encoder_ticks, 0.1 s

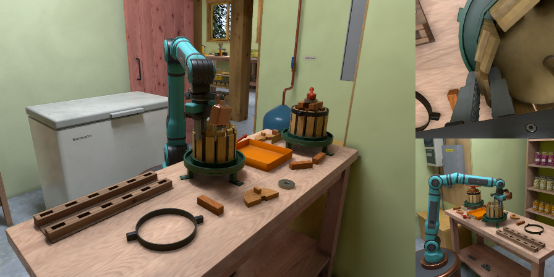R joints -18 5 95 0 80 -32, 679 193 177, 1 -1 -100, -77 64 -1, 13. Base. Camera 1661 273 500, -95 -5 -32, -6 100 0
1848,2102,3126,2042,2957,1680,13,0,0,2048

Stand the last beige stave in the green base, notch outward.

1848,2102,3126,2042,2957,1680,34,0,0,2048
